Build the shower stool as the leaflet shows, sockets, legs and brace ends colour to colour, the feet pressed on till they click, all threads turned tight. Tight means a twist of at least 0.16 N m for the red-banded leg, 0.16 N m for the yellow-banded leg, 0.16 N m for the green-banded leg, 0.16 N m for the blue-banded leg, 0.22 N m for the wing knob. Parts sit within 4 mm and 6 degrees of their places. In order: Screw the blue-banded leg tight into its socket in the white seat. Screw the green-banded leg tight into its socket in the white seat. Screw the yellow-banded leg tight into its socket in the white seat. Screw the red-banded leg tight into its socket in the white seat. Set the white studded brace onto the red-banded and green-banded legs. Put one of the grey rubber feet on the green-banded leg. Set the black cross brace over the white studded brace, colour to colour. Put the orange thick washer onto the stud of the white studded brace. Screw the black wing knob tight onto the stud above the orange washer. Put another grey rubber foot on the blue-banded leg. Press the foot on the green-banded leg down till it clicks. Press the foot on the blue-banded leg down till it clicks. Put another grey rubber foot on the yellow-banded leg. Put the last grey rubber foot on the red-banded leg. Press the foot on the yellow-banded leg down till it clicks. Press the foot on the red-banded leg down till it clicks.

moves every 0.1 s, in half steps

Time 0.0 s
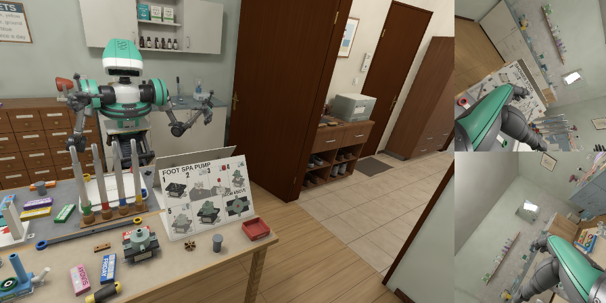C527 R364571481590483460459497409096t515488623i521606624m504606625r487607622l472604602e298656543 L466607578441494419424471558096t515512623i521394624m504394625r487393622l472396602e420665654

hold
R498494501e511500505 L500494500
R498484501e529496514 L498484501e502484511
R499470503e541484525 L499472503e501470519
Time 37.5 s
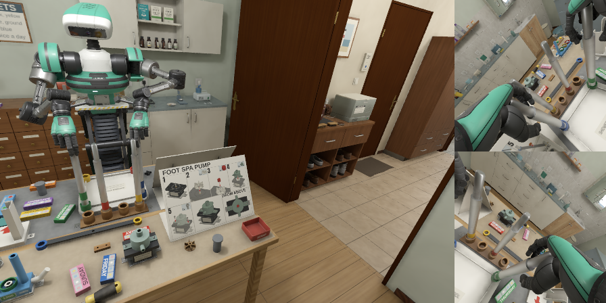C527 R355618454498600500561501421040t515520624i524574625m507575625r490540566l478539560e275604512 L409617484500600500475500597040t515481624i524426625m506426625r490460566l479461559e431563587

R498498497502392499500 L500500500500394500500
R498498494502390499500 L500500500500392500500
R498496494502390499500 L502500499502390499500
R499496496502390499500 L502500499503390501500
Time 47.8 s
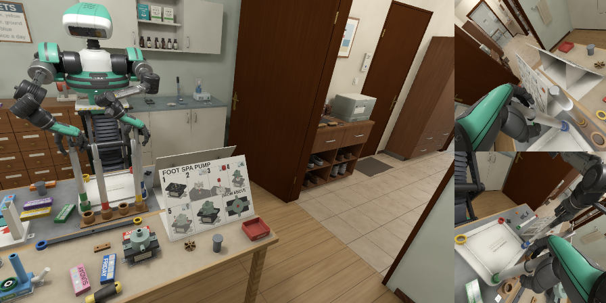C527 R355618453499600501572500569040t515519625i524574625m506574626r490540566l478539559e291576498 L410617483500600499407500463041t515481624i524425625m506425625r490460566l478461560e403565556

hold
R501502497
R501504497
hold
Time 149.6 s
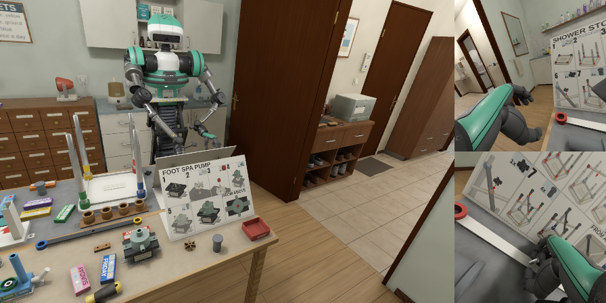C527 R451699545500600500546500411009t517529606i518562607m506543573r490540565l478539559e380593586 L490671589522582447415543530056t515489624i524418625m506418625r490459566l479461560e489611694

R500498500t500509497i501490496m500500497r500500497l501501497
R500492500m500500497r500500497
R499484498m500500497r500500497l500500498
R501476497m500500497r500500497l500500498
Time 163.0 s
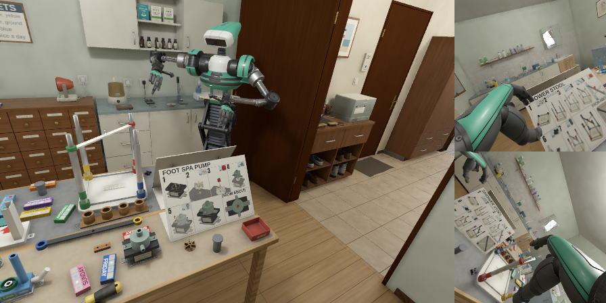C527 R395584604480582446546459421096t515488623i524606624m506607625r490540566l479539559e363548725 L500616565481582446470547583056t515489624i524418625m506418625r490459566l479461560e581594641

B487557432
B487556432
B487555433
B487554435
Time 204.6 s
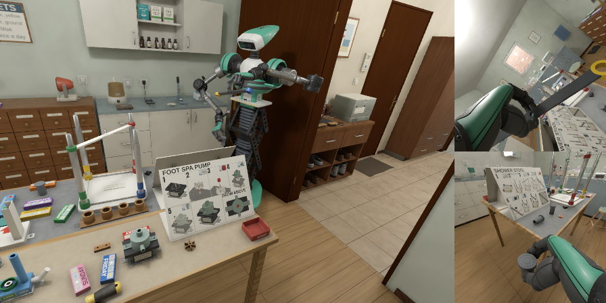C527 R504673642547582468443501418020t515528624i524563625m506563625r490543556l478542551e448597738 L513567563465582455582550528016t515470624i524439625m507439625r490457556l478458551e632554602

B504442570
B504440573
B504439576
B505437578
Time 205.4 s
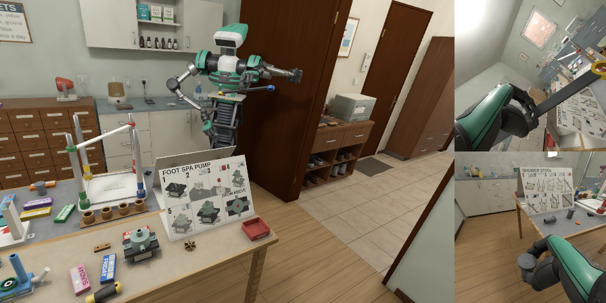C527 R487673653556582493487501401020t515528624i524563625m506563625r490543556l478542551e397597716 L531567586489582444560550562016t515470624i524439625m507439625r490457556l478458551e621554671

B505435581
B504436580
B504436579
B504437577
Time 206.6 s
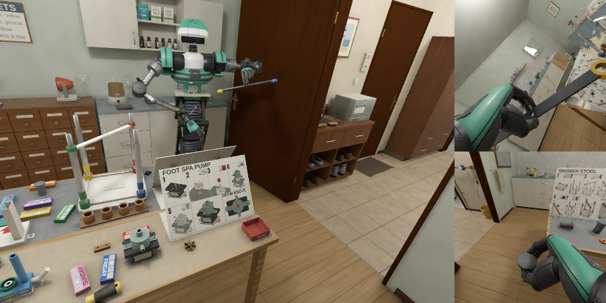C527 R462673655551582526545501410020t515528624i524563625m506563625r490543556l478542551e352597654 L535567623523582448515550585016t515470624i524439625m507439625r490457556l478458551e561554746

B501465543
B501469538
B501474532
B501479527
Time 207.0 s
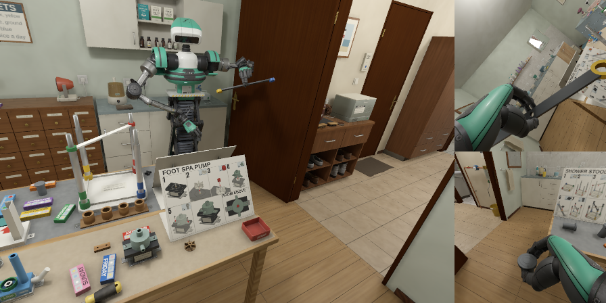C527 R457673653548582531554501416020t515528624i524563625m506563625r490543556l478542551e348597641 L533567630528582451506550587016t515470624i524439625m507439625r490457556l478458551e545554755

B501483521
B500488515
B500493508
hold
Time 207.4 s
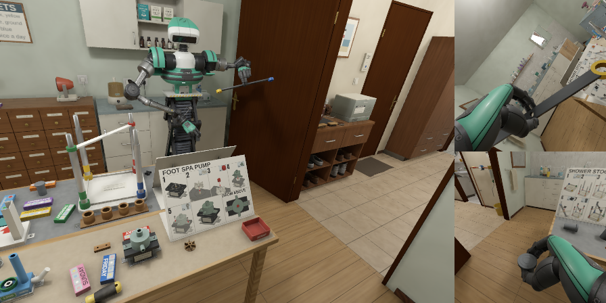C527 R456673653547582533557501418020t515528624i524563625m506563625r490543556l478542551e347597635 L533567632530582452503550587016t515470624i524439625m507439625r490457556l478458551e539554758

hold
hold
hold
hold
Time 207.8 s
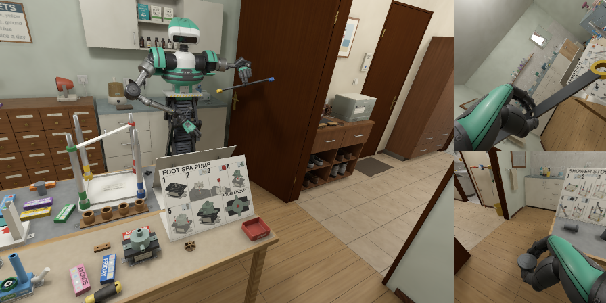C527 R456673653546582533557501418020t515528624i524563625m506563625r490543556l478542551e347597635 L533568632530582452503550587016t515470624i524439625m507439625r490457556l478458551e539554758

hold
B500499500
B502495498
B504488496
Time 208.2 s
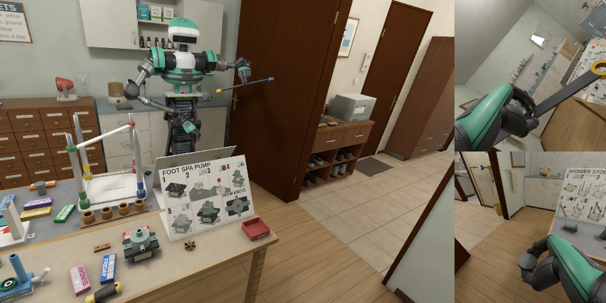C527 R455673652546582532557501418020t515528624i524563625m506563625r490543556l478542551e346597634 L532568632529582451503550587016t515470624i524439625m507439625r490457556l478458551e538554757

B507480494
B509473492
B511466489
B513459487
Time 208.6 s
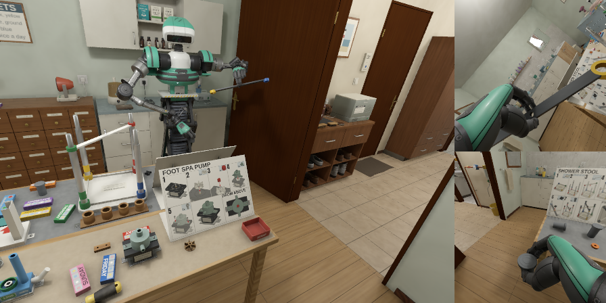C527 R445673642547582531554501416020t515528624i524563625m506563625r490543556l478542551e337597628 L521568619528582451505550587016t515470624i524439625m507439625r490457556l478458551e532554747

B515453486
B517448484
B518443482
B520438481
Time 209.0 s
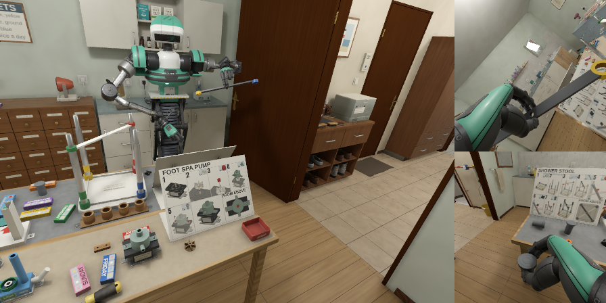C527 R428673627549582529551501414020t515528624i524563625m506563625r490543556l478542551e317597616 L504568601526582450509550586016t515470624i524439625m507439625r490457556l478458551e517554726

Lt503470488m499513494 B521435480
B522432479
B522430478
B522428478
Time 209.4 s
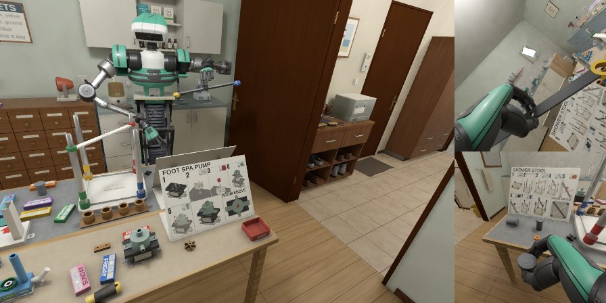C527 R398673603551582526545501411020t515528624i524563625m506563625r490543556l478542551e291597601 L472568572523582448514550586016t515470624i524439625m507439625r490457556l478458551e497554699

B522428478
B522428478
B523429478
B522430478
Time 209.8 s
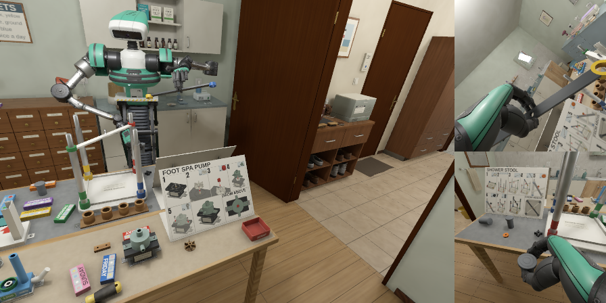C527 R369673582552582523539501408020t515528624i524563625m506563625r490543556l478542551e262597588 L440567547520582447520550584016t515470624i524439625m507439625r490457556l478458551e474554672

B521433479
B520437480
B519441482
B517445483
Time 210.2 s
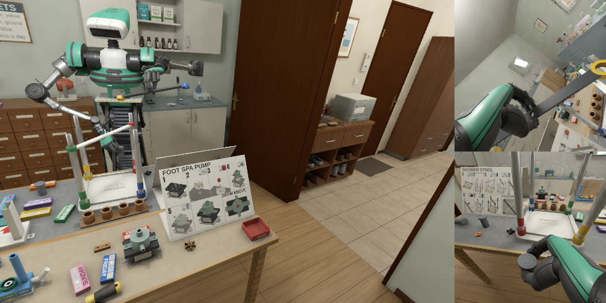C527 R342673566553582520534501406020t515528624i524563625m506563625r490543556l478542551e235597577 L412568526517582446525550583016t515470624i524439625m507439625r490457556l478458551e452554649

B516451485
Rt502517495i499490497m499491496 B514457486
B512463489
B510470491
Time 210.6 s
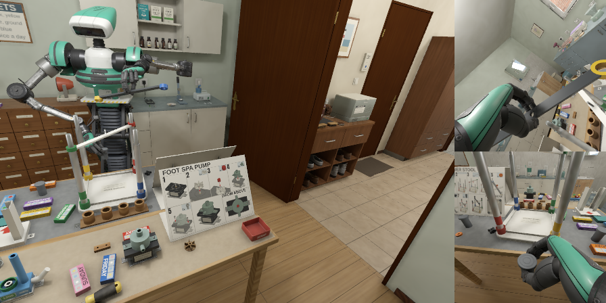C527 R326673557554582518531501405020t516528624i524563625m505563625r490543556l478542551e216597571 L394568515515583445528549582016t515470624i524439625m507439625r490457556l478458551e435554634

B508477493
B505484495
B502492497
B504499499
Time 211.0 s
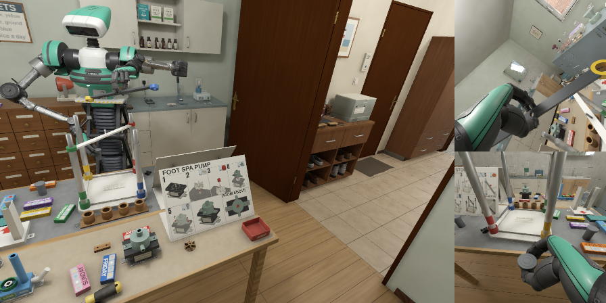C527 R318673553555582517529501404020t516527624i525563625m505562625r490543556l478542551e209597569 L385567510514582445529549582016t515470624i524439625m507439625r490457556l478458551e429554628

B512505500
B521508500
B527510499
B525509499
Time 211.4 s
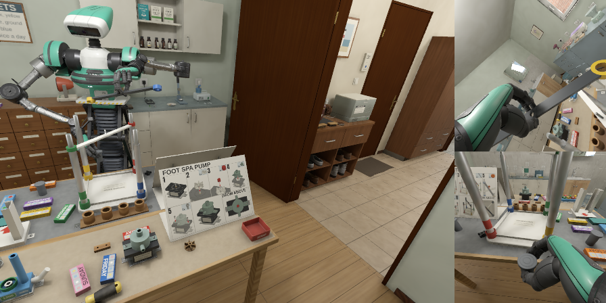C527 R322673547554582517529500404020t516527624i525563625m505562625r490543556l478542551e213597563 L390567505514582445529550582016t515470624i524439625m507439625r490457556l478458551e433554622

B518506500
hold
hold
hold
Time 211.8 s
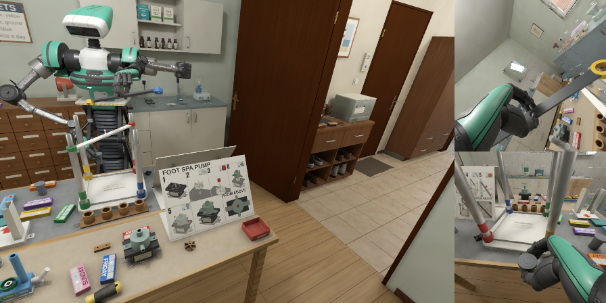C527 R325673542554582517529501404020t516527624i525563625m505562625r490543556l478542551e215597558 L392568499514583445529550582016t515470624i524439625m507439625r490457556l478458551e435554617

hold
hold
hold
Rt500518495m500492497
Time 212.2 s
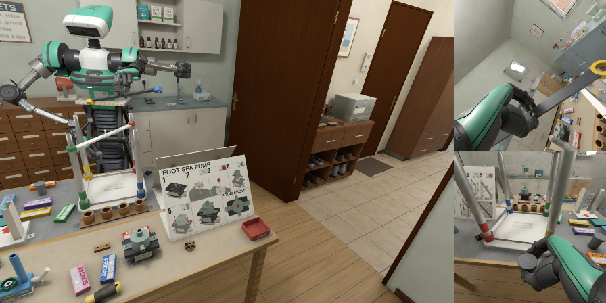C527 R325674542554582517529501404020t516527624i525563625m505562625r490543556l478542551e215597558 L392568499514583445529550582016t515470624i524439625m507439625r490457556l478458551e435554618

hold
hold
hold
L479512497508502502500
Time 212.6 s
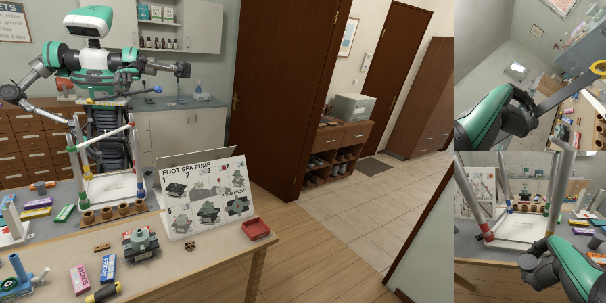C527 R325673543554582517529501404020t515527624i525562625m505563625r490543556l478542551e215597558 L392567500514582445529550582016t515470624i524439625m507439625r490457556l478458551e435554618

L460528491519504504500
L432544485527506508500
L415550485531508510500
L419550487534508508500
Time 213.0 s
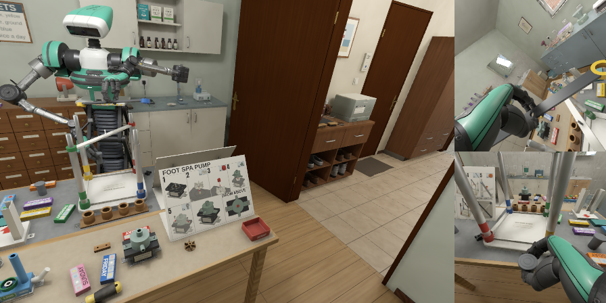C527 R325673542554582517529501404020t515527624i525562625m505563625r490543556l478542551e215597558 L377577498506592462531534589016t515470624i524439625m507439625r490457556l478458551e433557605

L436544490536506507500
L456540491539504508500
L470536491539504508500
L483536492537502504500
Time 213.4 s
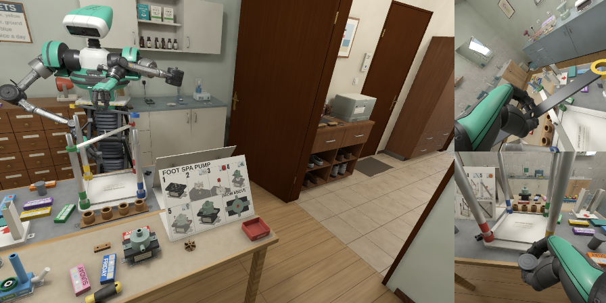C527 R325673543554582517529501404020t515527624i525562625m505563625r490543556l478542551e215597558 L369585497501599485532513594016t515470624i524439625m507439625r490457556l478458551e428560591

L488538493531502503500
L493534497518500502500
L497528499
L501514502500500500500
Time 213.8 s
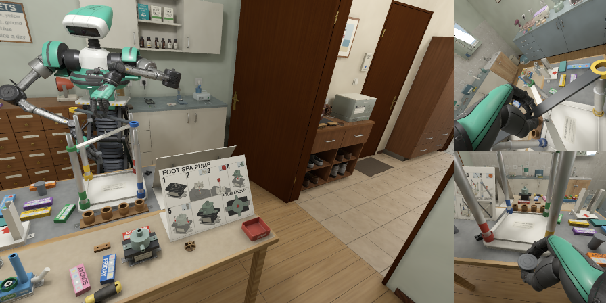C527 R325673542554582517529501404020t515527624i525562625m505563625r490543556l478542551e215597558 L367593496500600500532500595016t515470624i524439625m507439625r490457556l478458551e425562585

L501504502
hold
hold
L500504500
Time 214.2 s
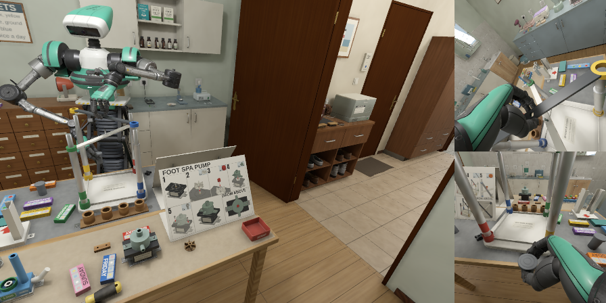C527 R325673543554582517529501404020t515527624i525562625m505563625r490543556l478542551e215597558 L367593497500600500533500595016t515470624i524439625m507439625r490457556l478458551e425562586

L501508497499500498500e500498500
L502512499e500496500
L502512499
L500514500
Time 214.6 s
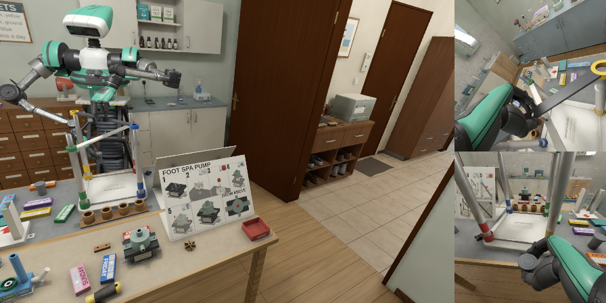C527 R325673543554582517529501404020t515527624i525562625m505563625r490543556l478542551e215597558 L368596496501600500533500595016t515470624i524439625m507439625r490457556l478458551e425562586

L500516500
L500518500
Rt502518495i498490497m501492497 L500520500
L500518500
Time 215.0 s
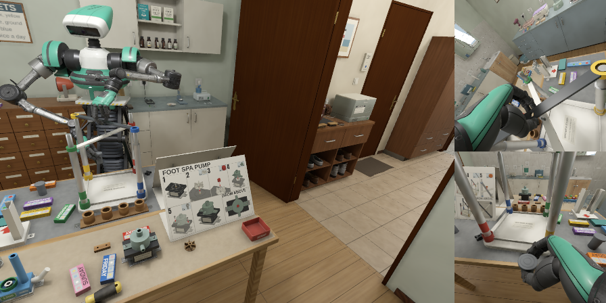C527 R325673543554582517529501404020t515527624i525562625m505563625r490543556l478542551e215597558 L368599496501600500533500595016t515470624i524439625m507439625r490457556l478458551e425563586

L500514500
L501508502
hold
hold
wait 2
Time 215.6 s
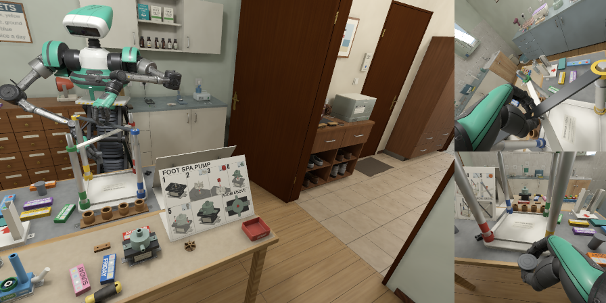C527 R325673543554582517529501404020t515527624i525562625m506563625r490543556l478542551e215597558 L368601496500600500533500595016t515470624i524439625m507439625r490457556l478458551e425564587

L497508499
L497518499502498499500
L498526501
L500528500
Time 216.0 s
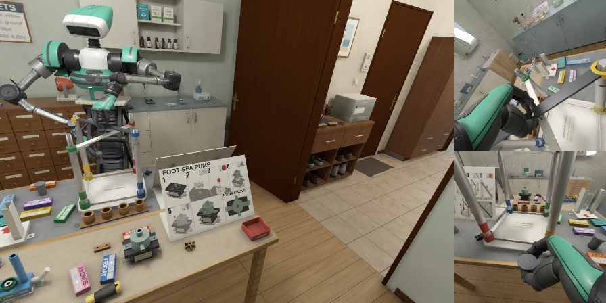C527 R325673543554582517529501404020t515527624i525562625m506563625r490543556l478542551e215597558 L368605496501600500532499595016t515470624i524439625m507439625r490457556l478458551e425565586

L500526500
L500524500
L501522502
L501524502
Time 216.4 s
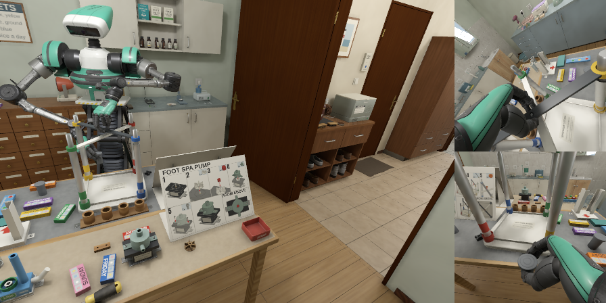C527 R325673543554582517529501404020t515527624i525562625m506563625r490543556l478542551e215597558 L368610496501600501532499595016t515470624i524439625m507439625r490457556l478458551e425567587

L500520500
L500516500
hold
hold
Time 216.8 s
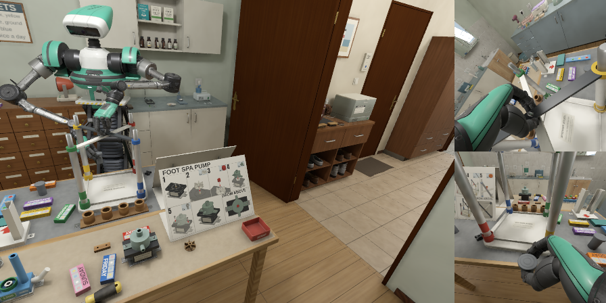C527 R325673543554582517529501404020t515527624i525562625m506563625r490543556l478542551e215597558 L368613496501600500532500595016t515470624i524439625m507439625r490457556l478458551e425568587

L500506500501500502500t503477492i499510497m499510496
Lt501492498i500504499m500504499
Lt500501500i500499500m500499500
Lt500501500i499499500
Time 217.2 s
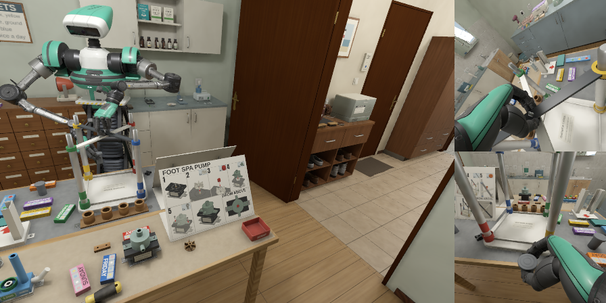C527 R325673543554582517529501404020t515527624i525562625m506563625r490543556l478542551e215597558 L368613496500600500532500595018t516471625i524438626m507438626r490457556l478458551e425568587

Lt500501500i499498500m500498500
Lt500502500i500497500m500498500
Lt500505500i500494500m500494500r500501501l500501501
Rt503518494i497489496 Lt500510500i500489500m500489500r500500503l500500503
